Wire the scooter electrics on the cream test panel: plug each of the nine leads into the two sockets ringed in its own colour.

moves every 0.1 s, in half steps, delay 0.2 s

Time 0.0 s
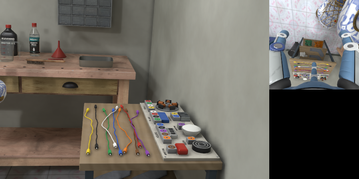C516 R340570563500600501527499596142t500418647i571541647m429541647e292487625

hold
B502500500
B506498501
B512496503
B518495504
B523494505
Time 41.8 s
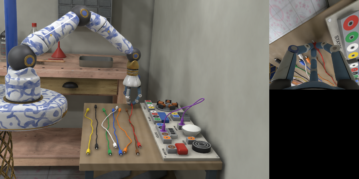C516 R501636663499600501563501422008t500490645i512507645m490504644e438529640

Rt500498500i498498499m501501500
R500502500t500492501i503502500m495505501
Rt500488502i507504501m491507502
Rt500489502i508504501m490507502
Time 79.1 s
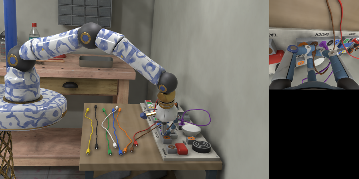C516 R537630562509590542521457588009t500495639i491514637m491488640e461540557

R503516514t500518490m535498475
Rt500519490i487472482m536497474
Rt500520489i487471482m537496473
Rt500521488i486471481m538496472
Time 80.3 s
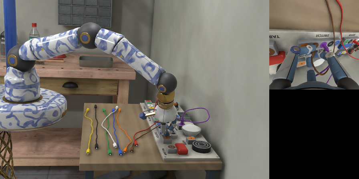C516 R536630561509590542521457588011t500498642i484513636m493484640e461540557

R505502503t500512491i496478488m529501481
Rt500495500i514488503m510512497
Rt500475511i535504516m487524508
Rt500472512i540507518m482528510
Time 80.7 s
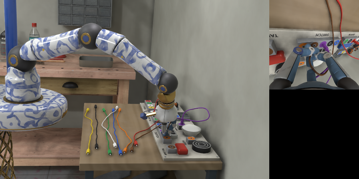C516 R537630562508590543521456588017t500507635i478506629m499481636e461540557

Rt500469513i543506519m482532510
Rt500481506i538500513m489527506
Rt500486504i519499504m497509502
Rt500486504i502498500m502500500
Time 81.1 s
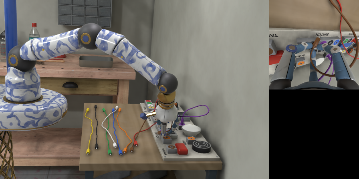C516 R537629562509590543521456587025t500484644i519512647m480512647e461540557

R499500494t500485503i494498498m503496499
R498490492t500482503i495500498m500498499
R495476481t500478502i502503499m494502499
R491462469t500482501
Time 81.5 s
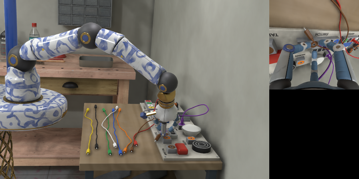C516 R537628561509590543521456587031t500476645i521511647m481512647e461539557

R490446459t500495501i504503500
R490434456t500507500
R490420459t500510500e484476495
R491406469t500508500
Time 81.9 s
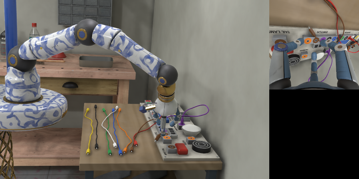C516 R534617553509590543521456587047t500463647i525514647m475514646e457535554

R488400481494498501500t500504500
R480406490488494500500
R465432504480490502500
R453468515473486502500t500503500i497498500m502499500
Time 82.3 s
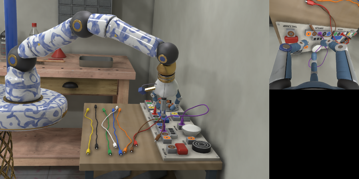C516 R531597548509592539519460590042t500471647i525514647m475515646e453526555

R450514521468482502500t500505500i495497500m507496500
R451554522466482502500t500505500m509495500
R460578520466482502500t500505500i495497500m504498500
R463588517466482502500t500505500i495497500m504498500
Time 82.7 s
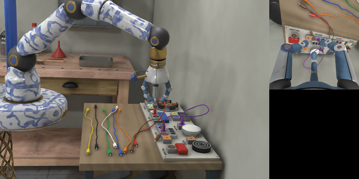C516 R521599551504598518509481598033t500475647i521512647m480512647e446513566

R466592517464482501500t500504498i495497498m504498498
R466592517464484501500t500513494i483490491m517490491
R469586516468486502500t500504499i495497498m504498498
R474576512474488500500t500510497i488493494m511493495
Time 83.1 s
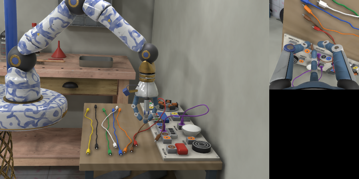C516 R513619554503600493496507600017t500482645i514508644m487508644e447511576

R483558508483492501500t500494504i508505505m492505505
R492536505490496501500
R497516501t500493503
hold
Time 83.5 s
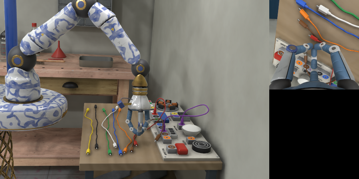C516 R509632555503598480489520597014t500483646i512507645m488507645e451515583

hold
hold
hold
R502498501499504497500
R503498502499510494500
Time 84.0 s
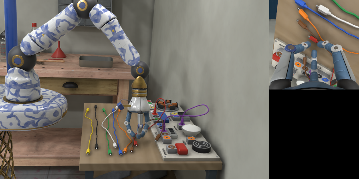C516 R509632555503598479489521597022t500481647i516509647m484510646e451515583

R508496505497520493500
R513494506496528491500e503504533
R514494504494532487500
R516492505494534487500
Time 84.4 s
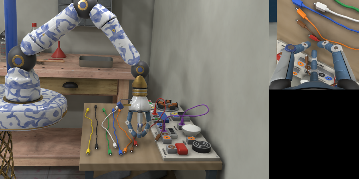C516 R511631556505597477504523597022t500481647i516509647m484510646e452515587

R516492505494534487500
R516494505494534487500
R515494507494534487500
R515492507494534487500
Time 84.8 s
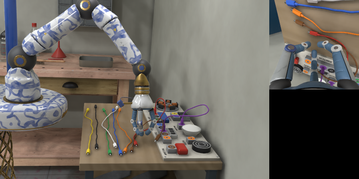C516 R514630557508595471531525592022t500481647i516509647m484510646e453517595

R515492507494534487500
R515494507494534487500
R516494505494534487500
R516492505494534487500
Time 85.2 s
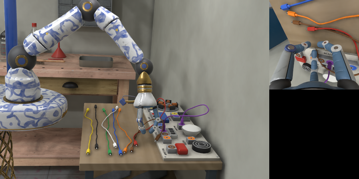C516 R518629558508593465556525579022t500481647i516509647m484510646e453519602

R516492505494534487500
R517492506494534487500
R515494507494534487500
R515494507493534489500
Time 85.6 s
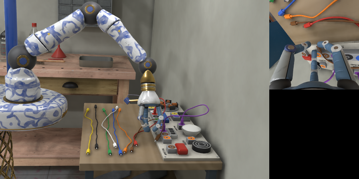C516 R521627559507591459577521560022t500481647i516509647m484510646e455524608

R517494506493532489500
R517498506494530487500
R518502504495524490500
R518508504497518493500
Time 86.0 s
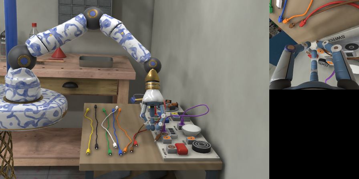C516 R525626560504588454591516539022t500481647i516509647m484510646e456529614

R518512502
R512510500
hold
R500502500
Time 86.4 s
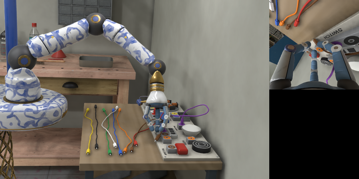C516 R528628561503588452594514531022t500481647i516509647m484510646e459534614

hold
hold
hold
R501512494502504497500
R500524488503508495500
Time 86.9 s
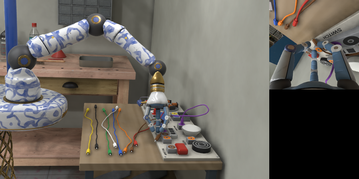C516 R528628561503588452594514531022t500481647i516509647m484510646e459535614

R500526488
R501520491
R501514494501500498500
R501510494
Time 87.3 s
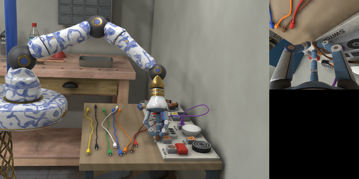C516 R528633559503588453595511528021t500481647i517508647m484510646e461537613

hold
R501504498i500503500
Rt500503500i497501500m502499500
Rt500505500i495500500m504498500
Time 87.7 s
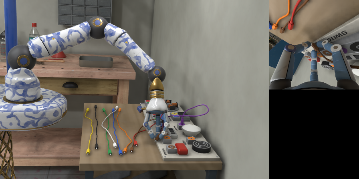C516 R528634558504589454595510528021t500481647i516507646m484509646e461537612

Rt500505500i495500500
Rt500505500i495499500m504498500
Rt500505500i495499500m504498500
Rt500501499i498501499m501499499
Rt500507496i489495494m511494494
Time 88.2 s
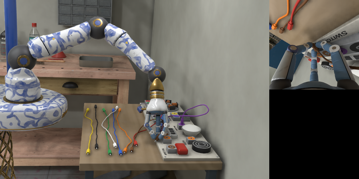C516 R529634558504588454595510528012t500487647i513506647m487507647e461538612

Rt500515491i481490487m520489487
Rt500519489i475487482m525486482
R500498500m524488483
R498496499t500515491m523490484
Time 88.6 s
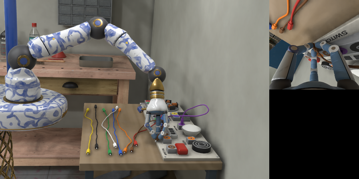C516 R529634558504588453595511528007t500490645i512505646m489505646e461538612

R498496499t500514492i475487482m523493485
R497494501t500513492
R496488500
R491482499
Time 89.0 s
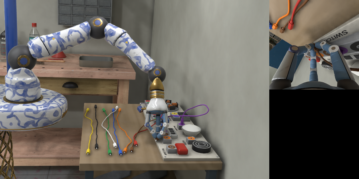C516 R528634558504588453595511528005t500492644i511505646m490503645e461537612

R491478499m524494485
R491478499
hold
R498494499
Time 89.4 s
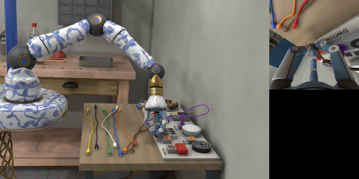C516 R527630558504588453595510528005t500492644i512505646m490503645e459533613

R500498500t500512493m525495485
hold
R500500500t500513492i473486479m526495483
R501498494504496500500
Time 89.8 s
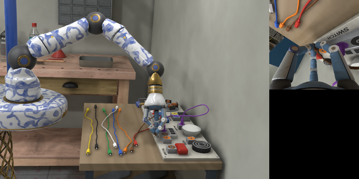C516 R526629558504588453595511528005t500492644i512505646m490504645e459533613

R500494486511492502500t500514492i472485478m527494482
R499490476519486500500e496468453
R499486467524482499500t500513492m527495482
R498484461527478498500i472486479
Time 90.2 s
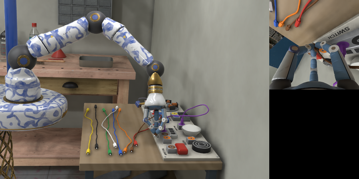C516 R526628556505591459594510533004t500493644i512505646m490504645e458529607

R500482458530476497500
R505484458531476496500
R511486460530476493500t500514491i472491481m522483482
R518490464530476493500t500510494i476494485m509483490
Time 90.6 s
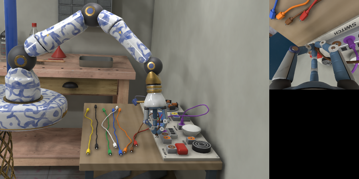C516 R527625548512597479587499549000t500497641i510497643m498510643e456521587

R523492467529476492500t500510494i475495485m505485493
R527496467528474489500t500494506i497509504m486496509
R530496467529474487500i496508504m487496509
R530496467529476487500t500497504m489496507
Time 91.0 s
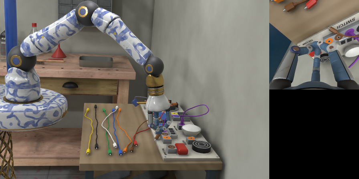C516 R531623541520598503576483562000t500497641i510495643m507507638e455523567

R527498467527478486500t500502501i491503500m495496503
R519502477519484488500t500504499i493499497m501496499
Rt500505498i492498496m504496498
Rt500505497m505495497
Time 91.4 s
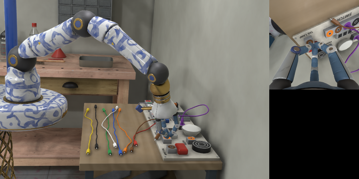C516 R538622535526593526562463569000t500492647i509503648m495505647e455533552

R501500503501500498500
R500500500
Rt500505498
R498500503t500504498m503496498
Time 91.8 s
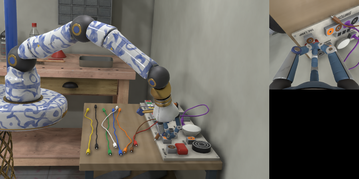C516 R538622535527592529560460569000t500493647i508503648m496505647e455533551

R496500510496504500500t500499499i498501498m499498499
R490500520490508501500t500492500i504504499m492502500
R482500533485512502500t500489500i508506499m488505500
R474502542479518503500i508506500
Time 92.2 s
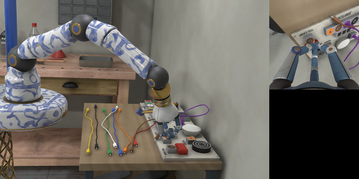C516 R538622536528592526561462569000t500491647i509503647m495505646e454529554

R469502549477520502500
R470502552475520503500
R471502550475520503500
R473504551477520502500
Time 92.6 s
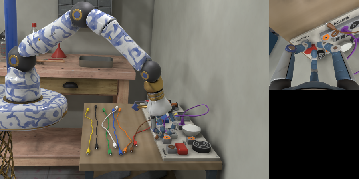C516 R532623545529595508571473565021t500482647i516509647m484509647e452518569

R476508546479516503500
R483512539483512504500
R492518532492508502500
R500522523497504501500
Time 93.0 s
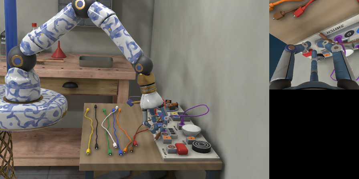C516 R526624555527596489579484559022t500481647i517510647m484510647e451514587

R502518515
R502510508
R501504503
hold
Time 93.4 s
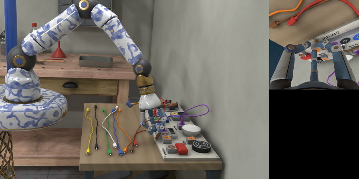C516 R526628559526595486581486557022t500481647i517510647m484510647e452516590

hold
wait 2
R499512502500504500500
R498522503501508498500
R502524501
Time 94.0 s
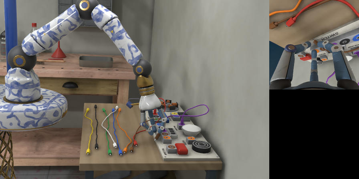C516 R526629560526595486581486556022t500481647i517510647m484510647e453517590

R503520499
R504514498
R503508499
hold
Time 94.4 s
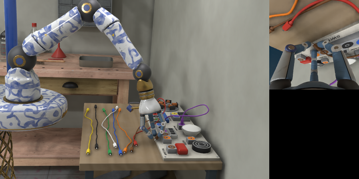C516 R526634560526595486583485554022t500481647i517510647m484510647e455519590

hold
Rt500504500i497499500m502498500
Rt500503499i498499499m502499499
Rt500506497i493496497m507496497
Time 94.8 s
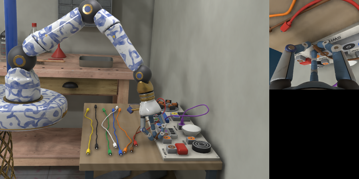C516 R527635560526595486583485554021t500482647i516509647m484509647e455520590

Rt500502500i497498500m503498500
Rt500503499i497498499m503498499
Rt500505498i493496497m507497497
Rt500508496i489494494m510495494
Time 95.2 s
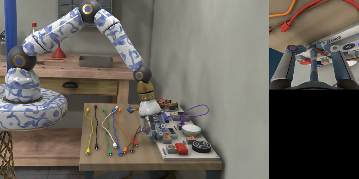C516 R527635560526595486583485554013t500487646i513507646m487507646e455520590

Ri490495494
Rt500504499i491497496
R498498499t500498502i498502500m503500499
R498494499
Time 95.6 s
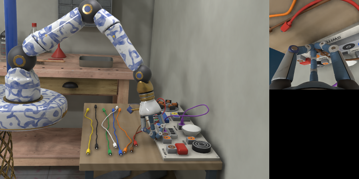C516 R527635560526595486583485554003t500493643i510503644m490504644e455520590

R496490500i497502499
R494488499t500501499i495499498m505499498
R496492500t500495502i502503502m498503503
Ri503503503
